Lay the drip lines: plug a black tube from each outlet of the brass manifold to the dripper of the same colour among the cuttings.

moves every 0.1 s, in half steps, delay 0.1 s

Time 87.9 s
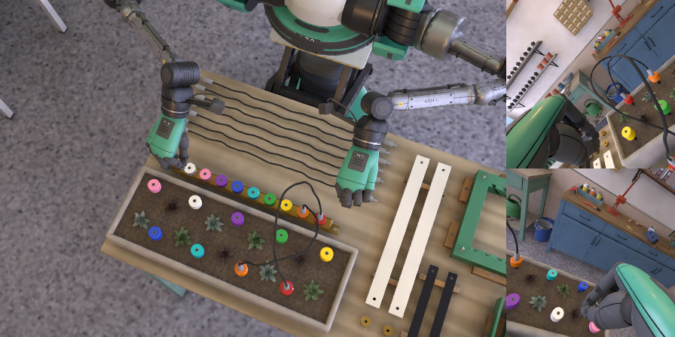C569 R441788366506598484445490417000t514540625i517550625m507544569r491540562l479539556e408758467 L534793341501593463541533585000t514461624i518451625m507457568r490459561l479460555e627765396

R475520596509498535500m500500504r500500503l500499502 L524540535496494471500t500496499
R476526589510500533500r500500503l500499502 L514548522500494471500
R482536578514500531500m500500502r500500502l500500502 L505552515502494471500e468480473
R492548560518498531500 L501554513502494471500i501498500e462478469
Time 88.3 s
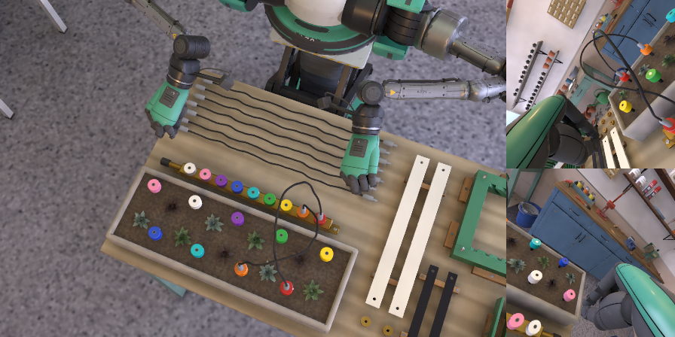C569 R434793387481598489449481416000t514539625i517550625m507544572r490540564l478539558e404761481 L541801349521589460544528586000t514462624i518451625m507457568r490459561l479460555e627766395

R499558547522498530500m500500501r500500501e501498493 L504554514500494471500i501498500e458482468
R505564535526498528500 L505556517501494473500t500496498i500498500
R508566529527500525500t500503499i500502500 L507554521501494473500t500497498i500498500
R510570528527500525500t500499499i499506501 L511554524501494473500t500502499i500493501m500500502r500501502l500500501
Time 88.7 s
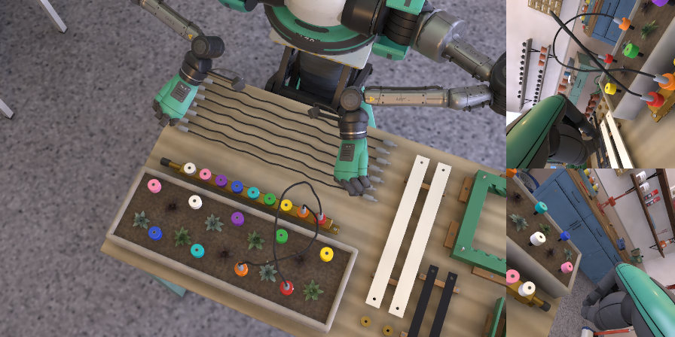C569 R432805398460592503455483413000t514539625i517550625m507544574r490540566l478539559e404761481 L542812352541583462545518588000t514461624i519451625m507457568r490459561l479460555e618762388

R508570529526500528500t501494499i499510501 L511554526500494471500t500508500i500486502m500500505r500502503l500500502
R508570529526498528500t500492499i498514501e518502437 L512554527500494471500t500510501i499482502m499500505r500501505
R508570527525498526500t500494500i499510500e518504437 L511556526501494473500t500508501i498487500r500500502l500500502
R508572527525500526500e523514433 L511558524501494473500t500503500i498495498r500500502e441512469
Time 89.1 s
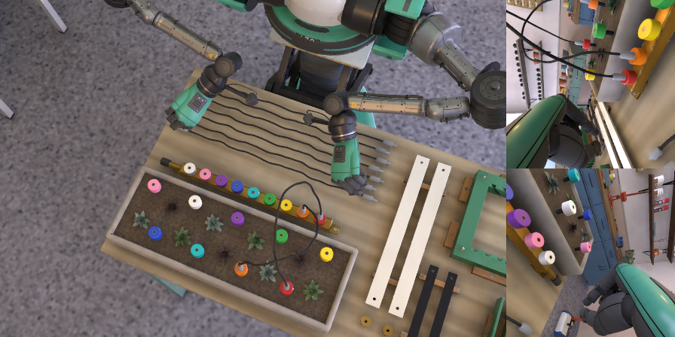C569 R434820405442579520457491410001t515534624i516557627m507544574r490540566l478539559e406762469 L545824358559572465543508590005t514468623i518440628m506457573r491460564l479460557e607763381

R508572527522500525500e525522432 L509558520500496476500t501500500i498500498m500500501l500500501e440516474
R506568524519498522500e525526439 L506554515498496481500t500499501i499501500l500501501e443520479
R504560518512498517500 L505548511498496486500t500498500
R503542512507500510500t500501500 L501534508500498489500t500498500i499500500l500501501
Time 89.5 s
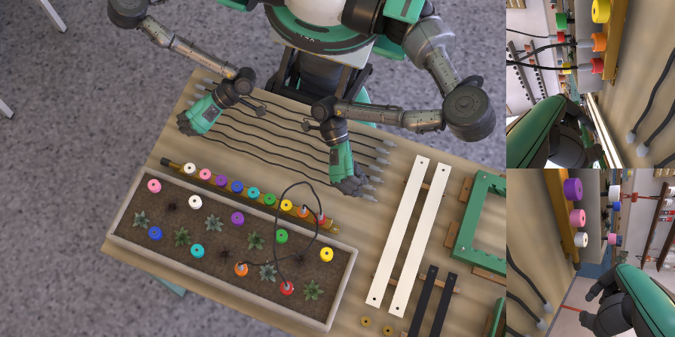C569 R434835411429563531459498409007t515531624i516562626m507544574r490540566l478539559e411766454 L548836362572561467541501591010t514471624i516436626m506457574r491460566l479460558e594766376

R502524505504500505500 L500520504
R502510504
R501502502
R500500500500500500500
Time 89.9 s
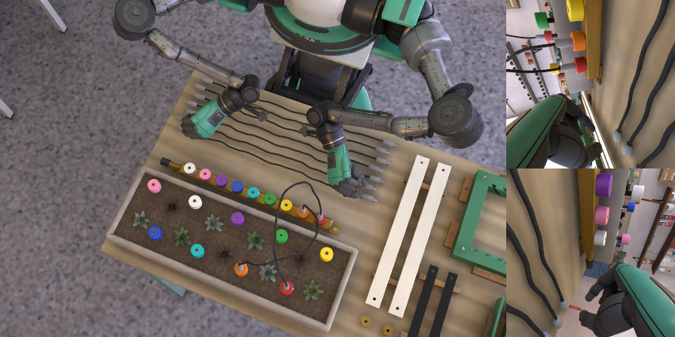C569 R435841413425558533459500409006t515532624i516562626m507544574r490540566l478539559e413770450 L548841363576557467540499592008t515469624i515436626m506457574r491460566l478461559e590770374

Lt500499500
R500506500 L500506500
R501522502 L502524499
R501536502 L502540499
